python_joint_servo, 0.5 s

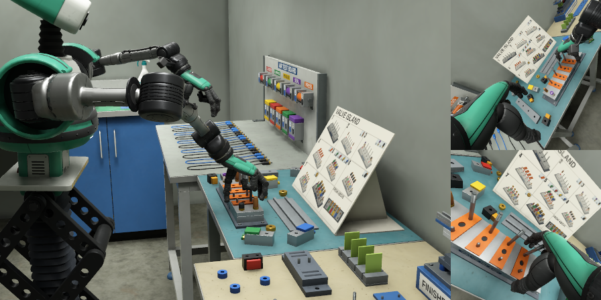R joints 96 19 -117 95 48 -57 92, 518 10 57, 1 0 -100, 100 10 1, 84, tips 15 -3 124, 24 96 125, 7 96 125, -10 40 65, -21 39 59. L joints 90 95 -77 130 86 -62 17, 406 300 253, 1 0 -100, -94 35 -1, 82, tips 15 2 124, 24 -95 125, 7 -96 125, -10 -40 66, -21 -39 60. Torso joints 321. Base. Camera 361 -1492 582, 7 97 -25, 100 -8 -2
right.servo_j([1.680, 0.334, -2.046, 1.665, 0.834, -1.001, 1.599])
right.gripper.move(0.084)
right.move_thumb(0.015, -0.003, 0.124)
right.move_index(0.024, 0.096, 0.125)
right.move_middle(0.007, 0.096, 0.125)
right.move_ring(-0.010, 0.040, 0.065)
right.move_little(-0.021, 0.039, 0.059)
left.servo_j([1.572, 1.652, -1.342, 2.264, 1.505, -1.077, 0.291])
left.gripper.move(0.082)
left.move_thumb(0.015, 0.002, 0.124)
left.move_index(0.024, -0.095, 0.125)
left.move_middle(0.007, -0.096, 0.125)
left.move_ring(-0.010, -0.040, 0.066)
left.move_little(-0.021, -0.039, 0.060)
torso.move(0.321)
base.move(0.000, 0.000, 0.000)

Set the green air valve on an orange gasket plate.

right.servo_j([1.847, 0.629, -2.062, 1.955, 0.889, -0.986, 1.471])
right.move_thumb(0.016, -0.002, 0.124)
right.move_little(-0.022, 0.040, 0.059)
left.servo_j([1.567, 1.653, -1.347, 2.265, 1.499, -1.070, 0.291])
torso.move(0.324)
